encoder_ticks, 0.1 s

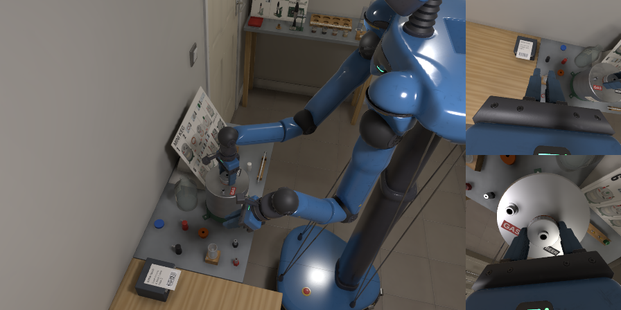R joints -34 32 69 0 -101 168, 530 88 210, 0 0 -100, 72 -69 0, 57. L joints 39 -3 136 26 -94 153, 452 389 362, 71 1 -71, 2 -100 0, 15. Torso joints 831. Base. Camera 316 1017 1355, 14 -67 -73, -97 -23 2
1660,2413,2835,2047,896,3956,57,2488,2010,3598,2340,978,3791,15,831,0,0,2048

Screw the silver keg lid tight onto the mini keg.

1660,2413,2835,2047,896,3953,72,2488,2010,3598,2340,978,3791,14,831,0,0,2048
